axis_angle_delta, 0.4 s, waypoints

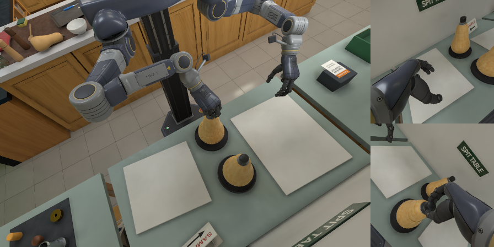R 416 -1 251, 0 0 -100, 94 34 0, 23, tips 16 27 124, 24 65 125, 5 66 125, -10 43 56, -22 42 51. L 440 308 217, -7 -35 -93, -98 18 0, 70, tips 15 -5 124, 24 -89 125, 6 -89 125, -10 -40 66, -21 -39 60. Base. Camera 757 -199 866, -48 11 -87, 45 88 -14

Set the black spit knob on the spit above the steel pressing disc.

right position: 0.0 -0.1 -0.4; rotation: 0.37 0.09 -0.92 1.0; gripper: 0.9; thumb: 0.2 2.0 -0.6; index: -0.1 -1.0 -0.3; middle: 0.1 -0.9 -0.3; ring: 0.0 -0.1 0.1; little: 0.0 0.0 0.0
left position: 0.0 0.0 0.0; gripper: 7.1; thumb: 0.0 0.0 0.0; index: 0.0 0.1 0.0; ring: 0.0 0.0 0.0; little: 0.0 -0.1 0.0
base: 0.0 0.0 0.0
